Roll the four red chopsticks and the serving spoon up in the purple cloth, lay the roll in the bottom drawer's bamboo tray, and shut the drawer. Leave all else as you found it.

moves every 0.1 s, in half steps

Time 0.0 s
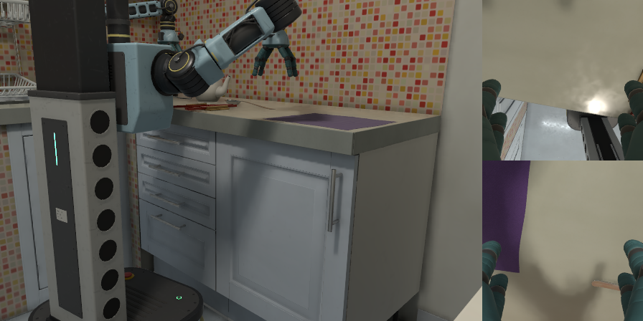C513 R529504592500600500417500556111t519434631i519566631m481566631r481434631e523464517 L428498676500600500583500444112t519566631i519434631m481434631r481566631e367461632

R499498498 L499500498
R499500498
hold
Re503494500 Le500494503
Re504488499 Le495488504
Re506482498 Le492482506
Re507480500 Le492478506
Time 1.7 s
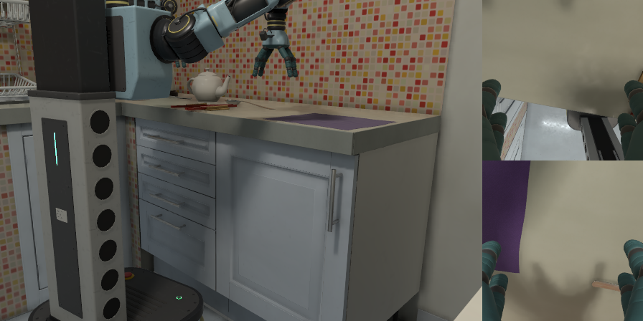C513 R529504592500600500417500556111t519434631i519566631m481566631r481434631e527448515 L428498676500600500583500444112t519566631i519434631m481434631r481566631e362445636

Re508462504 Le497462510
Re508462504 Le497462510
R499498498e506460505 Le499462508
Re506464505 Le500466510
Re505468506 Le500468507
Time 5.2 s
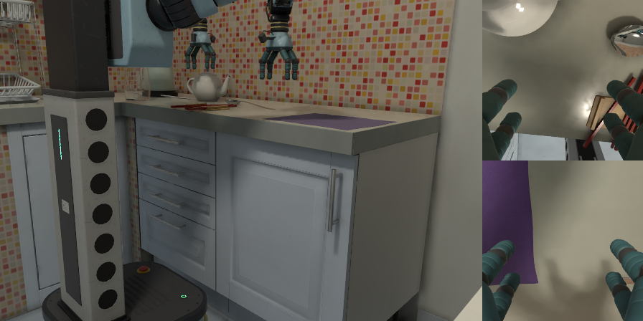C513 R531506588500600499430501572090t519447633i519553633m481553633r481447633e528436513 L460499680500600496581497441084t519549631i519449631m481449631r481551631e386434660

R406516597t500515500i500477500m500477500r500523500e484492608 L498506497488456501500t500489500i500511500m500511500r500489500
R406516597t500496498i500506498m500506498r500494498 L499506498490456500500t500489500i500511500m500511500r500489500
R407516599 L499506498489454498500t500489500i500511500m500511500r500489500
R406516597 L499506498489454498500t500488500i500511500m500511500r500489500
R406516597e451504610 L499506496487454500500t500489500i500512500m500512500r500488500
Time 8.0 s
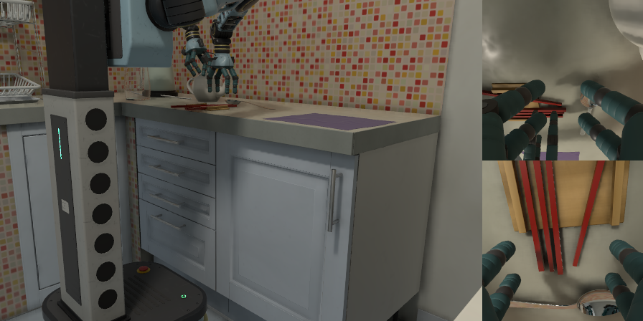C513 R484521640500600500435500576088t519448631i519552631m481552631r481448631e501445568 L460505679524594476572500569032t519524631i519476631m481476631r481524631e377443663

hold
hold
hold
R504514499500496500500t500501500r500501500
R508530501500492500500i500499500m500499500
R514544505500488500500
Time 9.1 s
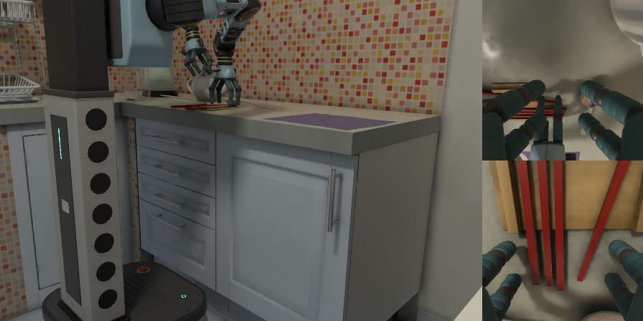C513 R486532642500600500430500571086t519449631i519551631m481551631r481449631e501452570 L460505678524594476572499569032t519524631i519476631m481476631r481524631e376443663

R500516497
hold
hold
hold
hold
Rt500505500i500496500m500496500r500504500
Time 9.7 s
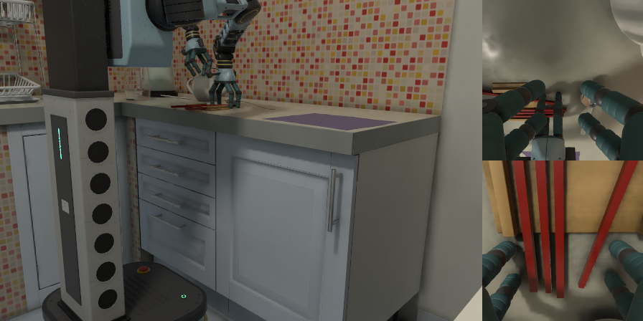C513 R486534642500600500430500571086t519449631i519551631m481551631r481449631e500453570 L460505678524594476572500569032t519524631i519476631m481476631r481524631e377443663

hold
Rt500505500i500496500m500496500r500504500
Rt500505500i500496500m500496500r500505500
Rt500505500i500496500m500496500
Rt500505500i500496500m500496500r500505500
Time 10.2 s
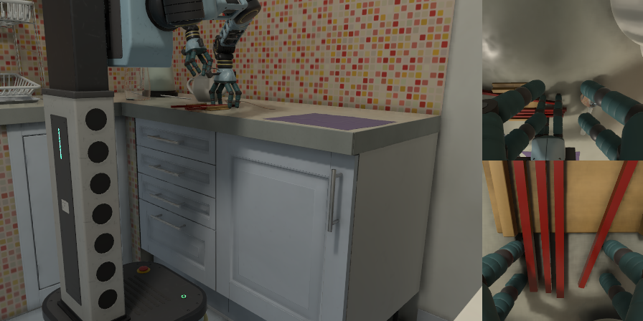C513 R486534642500600500430500571072t519457631i519545631m481545631r481455631e500453570 L460505678524594476572500569032t519524631i519476631m481476631r481524631e377443663

Rt500505500i500496500m500496500r500505500
Rt500505500i500495500m500495500r500505500
Rt500505500r500505500
Rt500505500i500495500m500495500r500505500
Rt500505500i500495500m500495500r500505500
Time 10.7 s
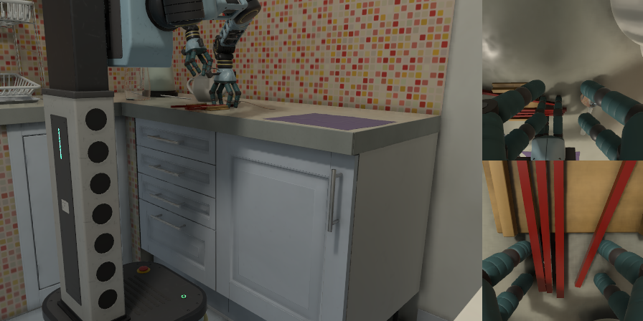C513 R486534642500600500430500571058t519465631i519540631m481539631r481462631e500453570 L460505678524594476572500569032t519524631i519476631m481476631r481524631e377443663

Rt500505500i500495500m500495500r500505500
Rt500505500i500495500m500495500r500505500
Rt500505500i500495500m500495500r500505500
Rt500505500i500495500m500495500r500505500
Rt500505500i500495500m500495500r500505500
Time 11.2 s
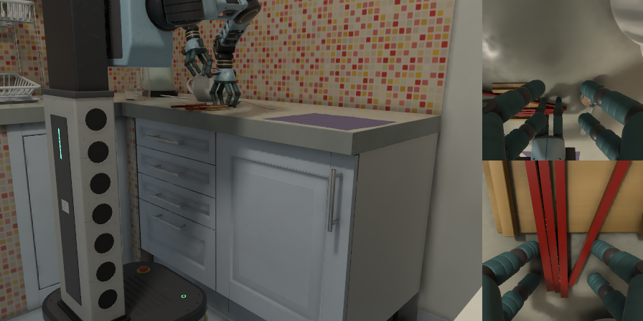C513 R486534642500600500430500571044t519472631i519533631m481533631r481469631e500453570 L460505678524594476572499569032t519524631i519476631m481476631r481524631e377443663

Rt500505500i500495500m500495500r500505500
Rt500505500i500495500m500495500r500505500
Rt500505500i500495500m500495500r500505500
Rt500505500i500494500m500494500r500506500
Rt500505500i500494500m500494500r500506500
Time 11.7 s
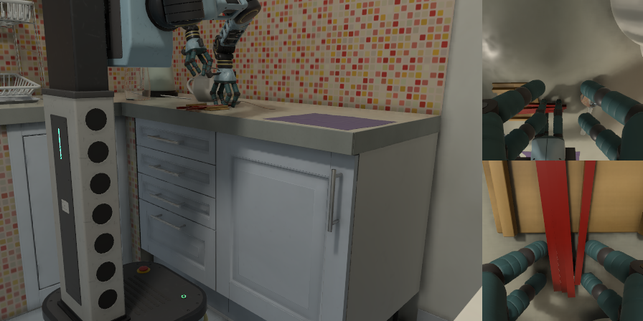C513 R486534642500600500430500571031t519480631i519527631m481525631r481476631e501453570 L460505678524594476572499569032t519524631i519476631m481476631r481524631e377443663

Rt500505500i500494500m500494500r500506500
Rt500505500i500494500m500494500r500506500
Rt500503500i500494500m500494500r500506500
Rt500502499i500495499m500496499r500504499
Rt500507497i500488496m500488496r500511496
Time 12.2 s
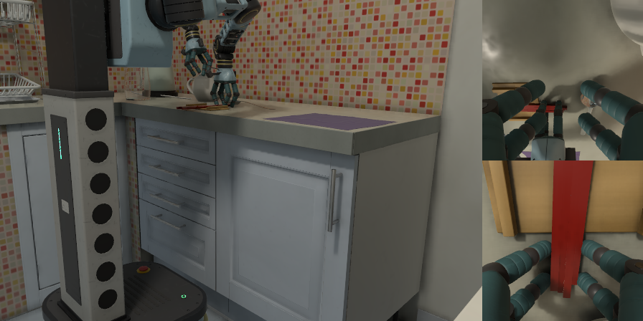C513 R486534642500600500430500571024t519483631i519524632m481522632r481481632e501453570 L460505678524594476572499569032t519524631i519476631m481476631r481524631e377443663

Rt500512495i500481493m500481492r500518492
Rt500513494i500479492m500479491r500520491
Rt500512495r500519492
Rm500480492
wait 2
R500482497
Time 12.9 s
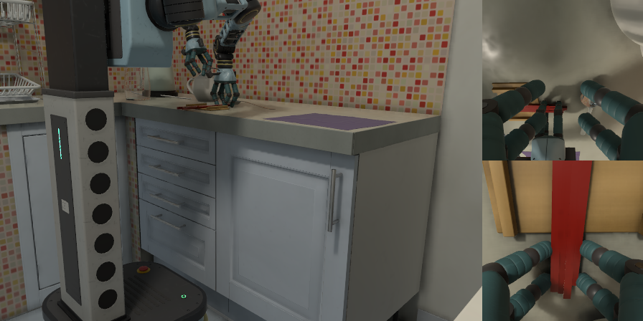C513 R486534642500600500430500571022t519484630i519523631m481520631r481482631e501453570 L460505678524594476572500569032t519524631i519476631m481476631r481524631e377443663

R500464497
R502446493
R507436490
R517424477
R529418465498498501500
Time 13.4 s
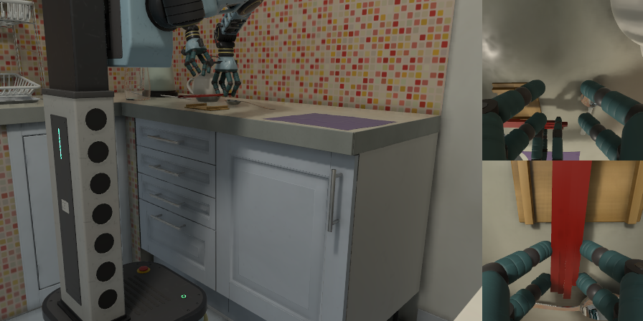C513 R488522640501600500430500571022t519484630i519523631m481520631r481482631e502447568 L460505678524594476572500569032t519524631i519476631m481476631r481524631e377443663

R538432454498484501500
R544456446498470501500
R550480437500458500500
R555492430500452500500
R559498425500450500500
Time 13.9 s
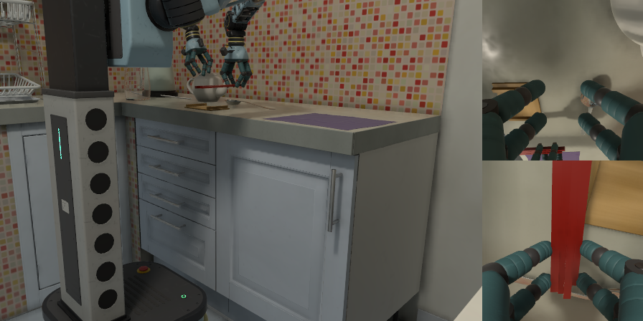C513 R497515629500600501416500554022t519484630i519523631m481520631r481482631e513440556 L460505678524594476572500569032t519524631i519476631m481476631r481524631e376443663

R560500424498450501500 L502498496
R562500423498452501500 L511500492
R562500423497452500500 L526504485
R561500421497452500500 L548510474
R561502421499452498500 L568514463500498500500
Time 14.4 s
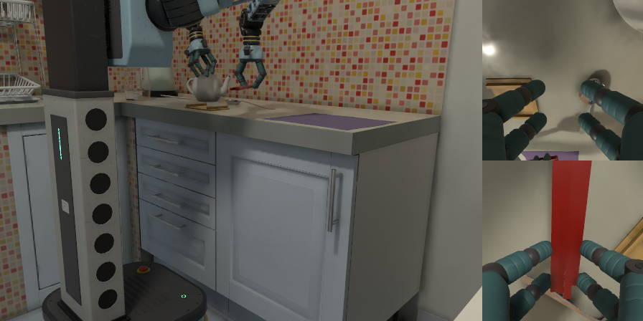C513 R511515611500600500401500517022t519484630i519523631m481520631r481482631e523439540 L466506676524594476572500569032t519524631i519476631m481476631r481524631e380442663

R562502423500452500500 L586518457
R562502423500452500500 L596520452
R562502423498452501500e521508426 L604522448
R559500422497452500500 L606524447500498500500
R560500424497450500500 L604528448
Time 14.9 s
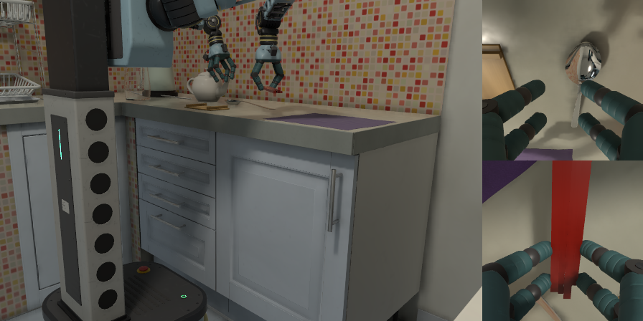C513 R525515595500600501402500481022t519484630i519523631m481520631r481482631e529441522 L487511666523594475572501570032t519524631i519476631m481476631r481524631e398443661

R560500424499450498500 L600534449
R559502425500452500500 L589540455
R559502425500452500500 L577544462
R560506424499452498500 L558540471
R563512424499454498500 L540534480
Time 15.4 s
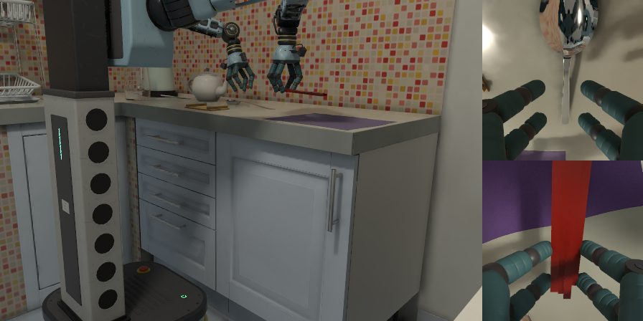C513 R538516579499600501415500447022t519484630i519523631m481520631r481482631e531445505 L504519657523594475571501570032t519524631i519476631m481476631r481524631e417450655

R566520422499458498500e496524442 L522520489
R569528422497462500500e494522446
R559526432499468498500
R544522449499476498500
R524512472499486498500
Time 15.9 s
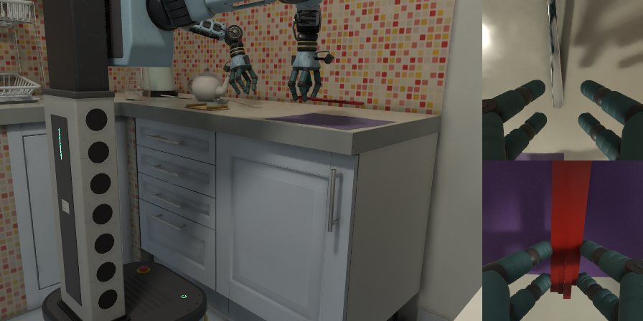C513 R551521564499600501431500428022t519484630i519523631m481520631r481482631e529450493 L506521656524594476571500570032t519524631i519476631m481476631r481524631e420452654

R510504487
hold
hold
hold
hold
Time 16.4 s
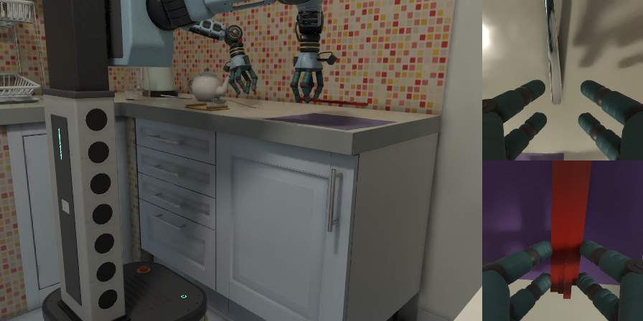C513 R552522564499600500432500427022t519484630i519523631m481520631r481482631e529451492 L506521656524594476571500570032t519524631i519476631m481476631r481524631e420452654

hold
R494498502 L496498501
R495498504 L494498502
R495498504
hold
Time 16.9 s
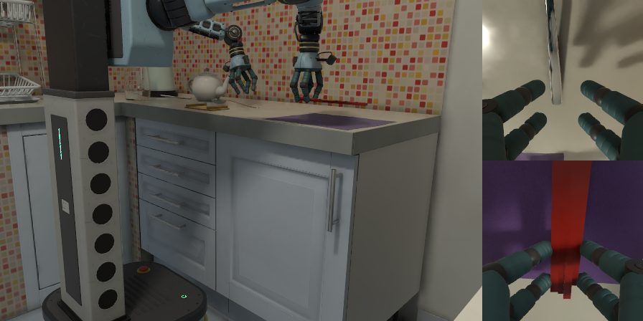C513 R551522564500600500432500427022t519484630i519523631m481520631r481482631e529451492 L506521657524594476571500570032t519524631i519476631m481476631r481524631e420452654

hold
hold
hold
R496510498 L484502509
R496524498500498500500e504516505 L469506519
R496534498e505520506 L450510533499498498500
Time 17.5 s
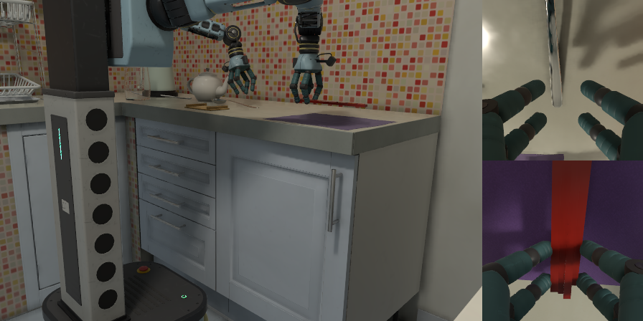C513 R551524564499600500432500427022t519484630i519523631m481520631r481482631e529452492 L504522658524594476571500570032t519524631i519476631m481476631r481524631e418452655

R496536501 L438512540
R497534500500500497500 L438516540
R497532500 L445520534500498500500
R496530498 L461522525
R497530500 L474524515
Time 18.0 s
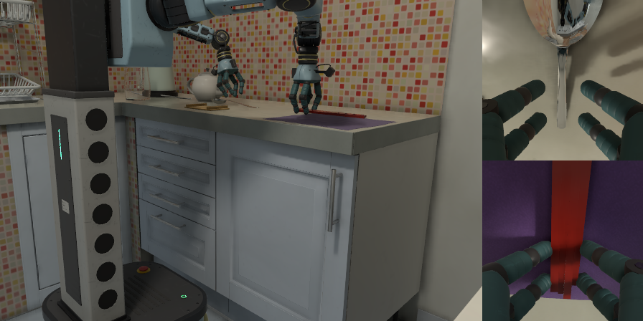C513 R551531564500600500432500427022t519484630i519523631m481520631r481482631e530455493 L493525666525594476570500571032t519524631i519476631m481476631r481524631e408452660

L484526509
R497510500 L489528506
L492528506
L492528503
hold
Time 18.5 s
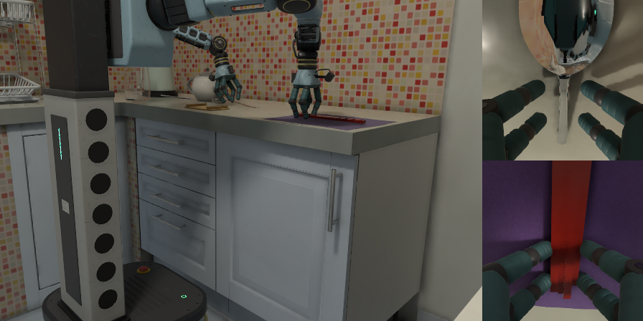C513 R551534564500600500432500427022t519484630i519523631m481520631r481482631e530456494 L491531668525594476570500571032t519524631i519476631m481476631r481524631e407455661

L497510500
hold
hold
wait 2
Lt500496500i500504500m500504500r500496500
Rt500506497i500486495m500486495r500512495
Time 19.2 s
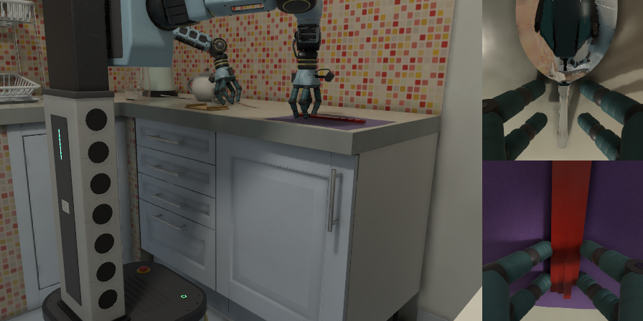C513 R551534564500600500432500427022t519484630i519523631m481520631r481482631e530456494 L491533668525594476570500571029t519523631i519477631m481478631r481523631e407456661

Rt500495500i500497499m500499499r500499499 Lt500496500m500504500r500496500
Rt500488501i500505500m500507500r500490500 Lt500496500i500504500m500504500r500496500
Rt500488501i500507500m500509500r500490500 Lt500496500i500504500m500504500r500496500
Rt500491500i500508500m500509500r500491500 Lt500496500m500504500r500496500
Rt500497500i500504500m500504500r500496500 Lt500496500i500504500m500504500r500496500
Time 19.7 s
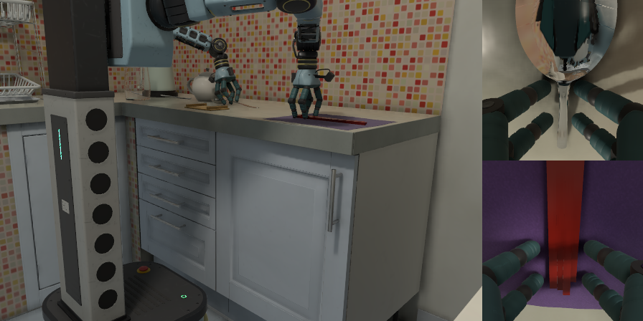C513 R551534564500600500432500427041t519471631i519529631m481529631r481471631e530455494 L491533668525594476570500571019t519517631i519482631m481483631r481517631e407456661

Lt500496500i500504500m500504500r500496500
Lt500496500i500504500m500504500r500496500
Lt500495500i500504500m500504500r500496500
Li500504500m500504500r500496500
Lt500495500i500504500m500504500r500496500
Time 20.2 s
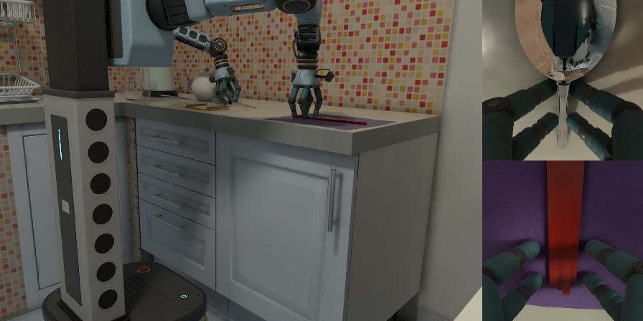C513 R551534564500600500432500427042t519471631i519529631m481529631r481471631e530455494 L491533668525594476570500571008t518512631i519487631m481489631r481511631e407456661

Lt500495500i500504500m500504500r500496500
Lt500495500i500504500m500504500r500496500
Lt500495500i500504500m500504500r500496500
Lt500496500i500504500m500504500r500496500
Lt500499500i500504500r500501500
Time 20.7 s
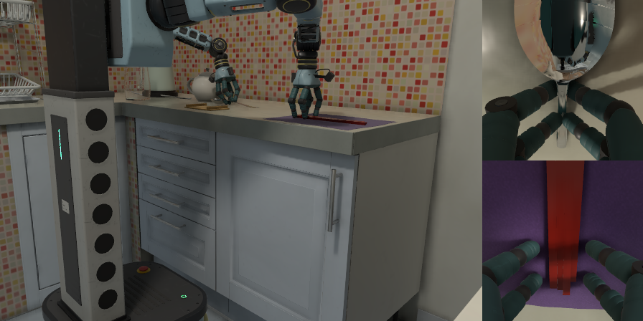C513 R551534564500600500432500427042t519471631i519529631m481529631r481471631e530455494 L491532668525594476570500571000t518507632i519492631m481493631r481507631e407456661

Lt500497499i500503499m500503499r500497499
Lt500492496i500510495m500510495r500489495
Lt500487494i500516491m500516491r500482491
Lt500487493i500517490m500518490r500481490
Li500517491
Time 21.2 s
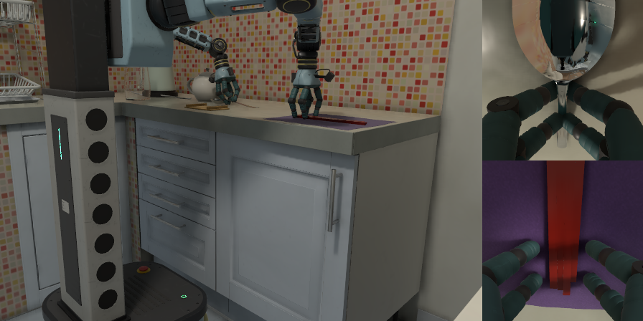C513 R551534564500600500432500427042t519471631i519529631m481529631r481471631e530455494 L491533668525594476570500571000t518505630i519494630m481495630r481506630e407456661

hold
hold
R499484498 L499486498t500493496i500511494m500512494r500488494
R499468498 L499470496e505480496
R493448498 L501454492t500493497
R485438494 L503446485t500492497i500511495
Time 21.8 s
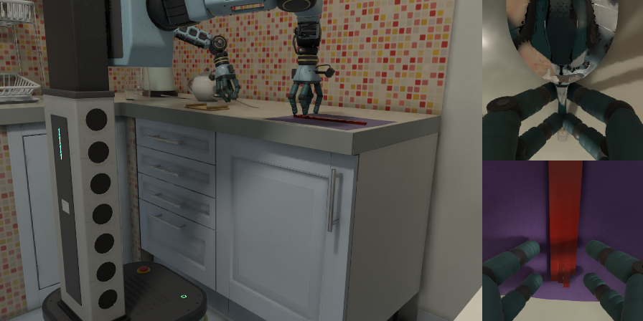C513 R551530564500600500432500427042t519471631i519529631m481529631r481471631e530455493 L491529667525594476570500571000t518504630i519494630m481495630r481506630e407453661

R467436487 L504440472
R446442478 L503436455t500493497i500509496m500510495r500490495
R424448470 L502438430501500502500t500492496i500511494m500512494r500488494
R408452462 L500448407t500491496i500514493m500514493r500486493
R398454459 L499466390502502503500t500490495i500515492m500516492r500484492
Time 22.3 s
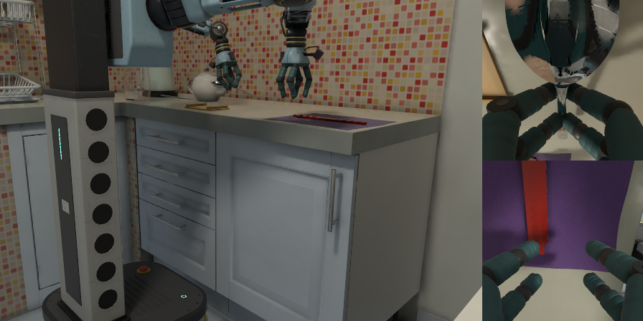C513 R539517559501600500432501427042t519471631i519529631m481529631r481471631e526454484 L492517656524594477570500572000t518504630i519494630m481495630r481506630e405444659

R396458459500500503500 L499482383504502505500t500489494i500517491m500517490r500482490
R402460461 L498492388504502505500
R413464465 L495496398504502505500m500517491
R429472473 L495498421502502503500e524474479
R447478480 L495498441
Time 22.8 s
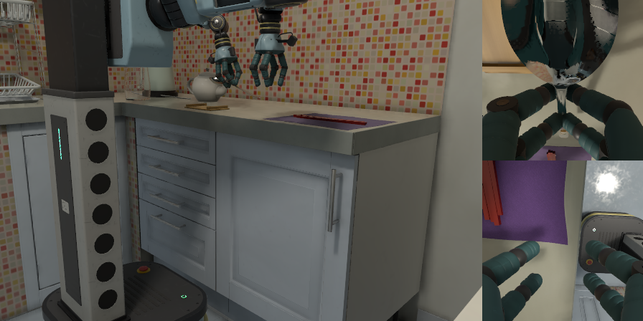C513 R520509552501600501432501426042t519471631i519529631m481529631r481471631e522457475 L492515634521596480571500571000t518503630i519494630m481495630r481505630e408437655

R467488487 L496498465
hold
hold
hold
hold
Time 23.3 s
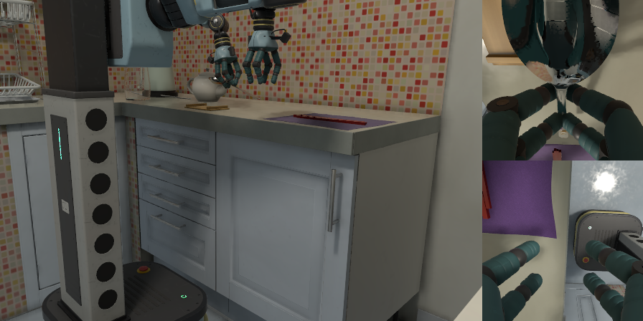C513 R516508550500600500432500427042t519471631i519529631m481529631r481471631e521457474 L492514629521596479571500570000t518503630i519494630m481495630r481505630e409435654

B500496500
B500488500
B499479500
L504498495501500502500 B499471500
B499463499
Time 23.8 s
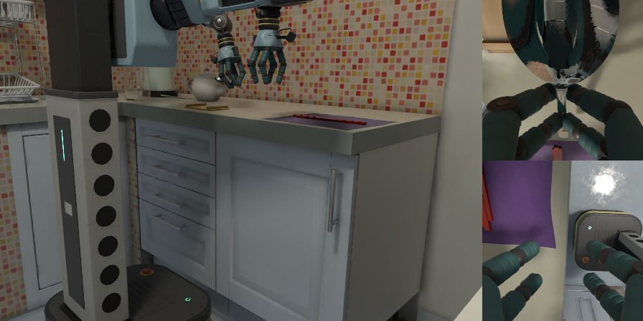C513 R521508545500600500432500427042t519471631i519529631m481529631r481471631e526457468 L496514624521596479571500570000t518503630i519494630m481495630r481505630e415435648

B499456499
B498450499
B498445499
B498440499
B498437499
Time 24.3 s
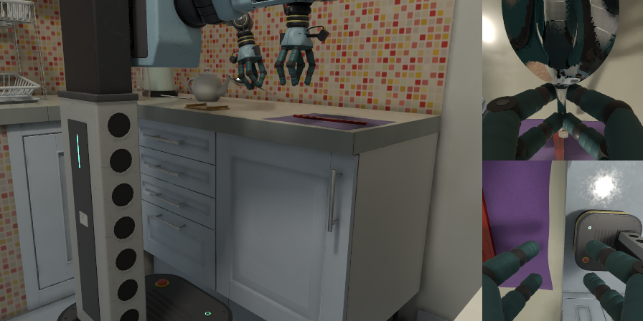C513 R539508524500600500432500427042t519471631i519529631m481529631r481471631e544457448 L515514603520596479571500570000t518503630i519494630m481495630r481505630e433435628

R499500498 B498435499
B498434499
B499434499
B499435499
B498438499
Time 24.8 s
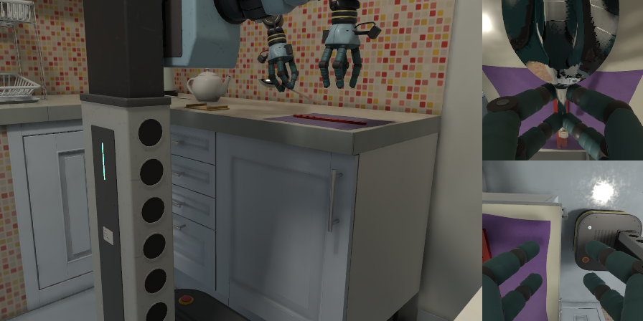C513 R563508498500600500432500427042t519471631i519529631m481529631r481471631e568457422 L539514577520596479572500570000t518503630i519494630m481495630r481505630e457435603

B498441500
L494498499 B498446500
B499452499
B499458499
B499465499
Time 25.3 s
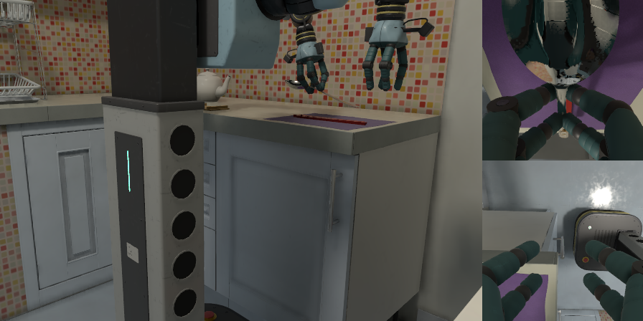C513 R582508477500600500431500427042t519471631i519529631m481529631r481471631e586457401 L558514556520596479572500570000t518503630i519494630m481495630r481505630e476435582

B499473500
B499482500
B500490500
hold
hold
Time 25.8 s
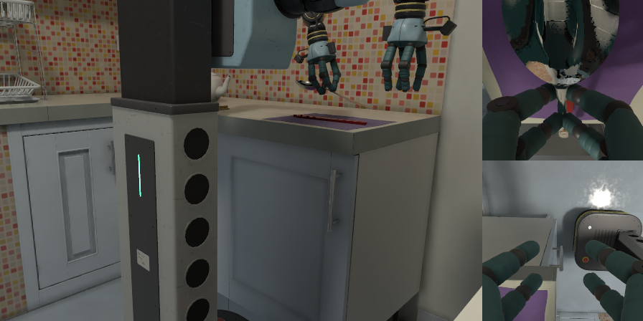C513 R587508471500600500431500427042t519471631i519529631m481529631r481471631e592457395 L564514550520596479572500570000t518503630i519494630m481495630r481505630e482435576

hold
hold
hold
hold
hold
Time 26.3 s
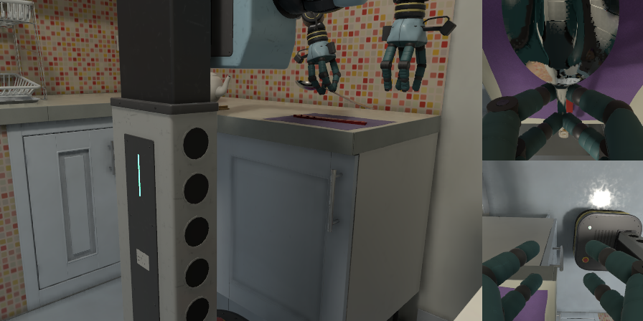C513 R587508471500600500431500427042t519471631i519529631m481529631r481471631e591457395 L564514550520596479572500570000t518503630i519494630m481495630r481505630e482435576

hold
R494500505499492498500t500505500i500495500m500495500r500505500 L494514505
R491504512500482497500 L493528508
R487508523500466497500t500505500m500495500 L491542512500498500500
R483512531501454494500t500501500m500498500 L491546512
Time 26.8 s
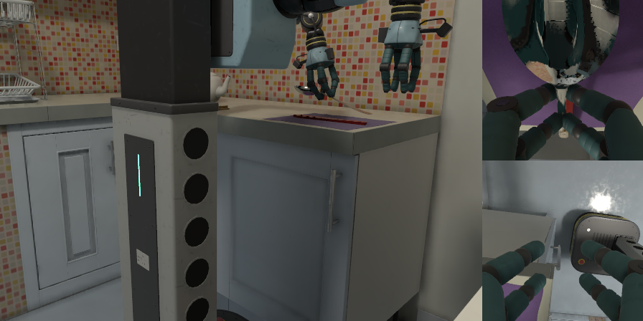C513 R586509473501600500438501421033t519476631i519525631m481525631r481475631e593456397 L563518551520596479572500570000t518503630i519494630m481495630r481505630e482437577

R481514537501444494500t500506498i500492498m500492498r500508498 L492542509
R476516541501436494500t500503499i500497499m500497499r500503499 L492534506
R476516544500432493500t500507498i500490497m500490497r500510497 L494528502
R476518544501432492500t500498501i500502501m500502501r500498501 L496526501
R476518544501432492500e518480554 L497526500
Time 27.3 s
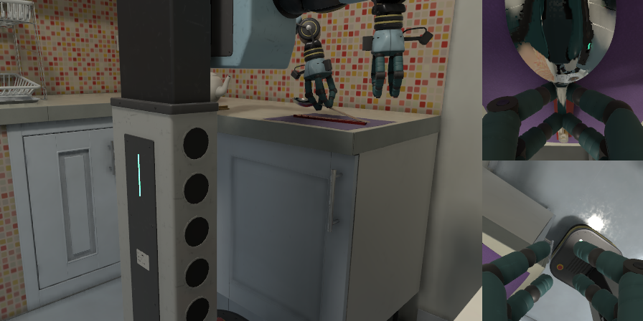C513 R582513483506600501485502401022t519480630i519519630m481519630r481481630e598452407 L562527553520596479571500570000t518503630i519494630m481495630r481505630e483441578

R476518544501432494500e516478553 L497526500r500483491
R476518544501432494500
R477518545501432494500 L497510500
R478518544502432493500
R477518543502432493500
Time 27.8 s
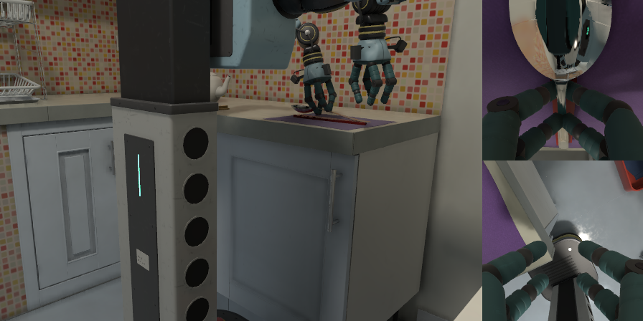C513 R577517492509599505536502407028t519478631i519522631m481522631r481478631e601449419 L562529553521595478571500570000t519504630i519494630m481495630r481505630e483442578

R478516540502436493500
R479514536501442494500
R485510529501454494500
R489508521500466497500
R493504513502480499500
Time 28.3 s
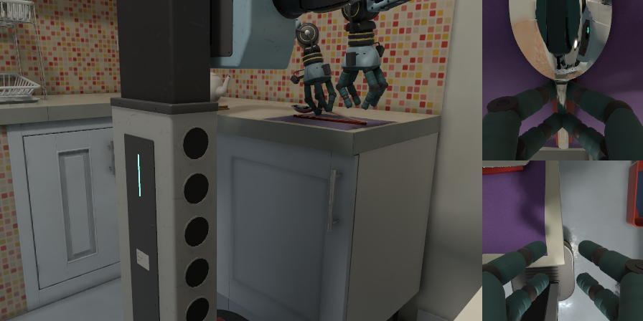C513 R574520499510599509567500426028t519478631i519522631m481522631r481478631e602449428 L562530553521595478571500570000t519504630i519494630m481495630r481505630e483443578

hold
hold
hold
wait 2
R500500497
hold
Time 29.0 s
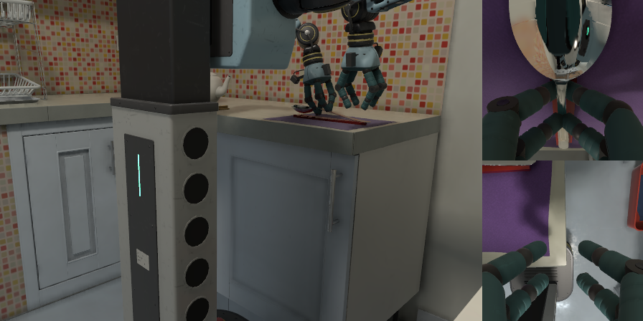C513 R574520500510599510569500427028t519478631i519522631m481522631r481478631e602449428 L562529553522595478571500570000t519504630i519494630m481495630r481505630e483443578

hold
R499500498
hold
hold
L499498498500500500500
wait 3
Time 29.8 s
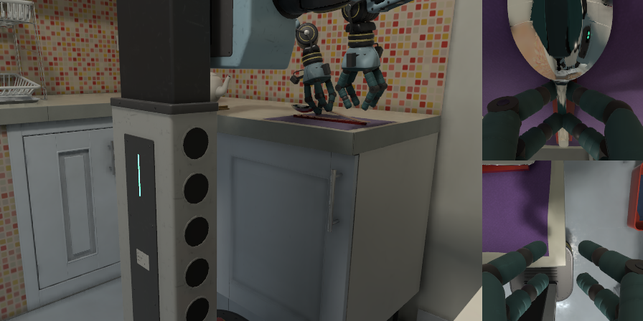C513 R574520500510599510569500427028t519478631i519522631m481522631r481478631e602449428 L562529553522595477571500570000t519504630i519494630m481495630r481505630e483443579

L499498498500500500500
hold
Lt500490494i500516491
Lt500491495m500516491r500484491
Lt500492495i500515491
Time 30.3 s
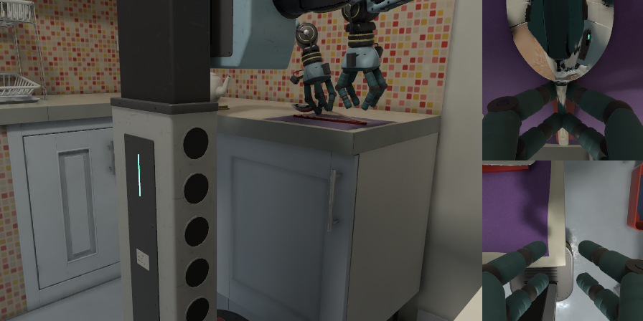C513 R574520500510599510569500427028t519478631i519522631m481522631r481478631e602449428 L562529552523594476571500570000t519504630i519494630m481495630r481505630e482443579

Lt500498498i500506496m500507496r500493496
Lt500503500i500496500m500497500r500502500
Lt500505500i500494500m500495500r500505500
Lt500514501i500486501m500486501r500513501
Lt500518501i500483501m500486501r500515501
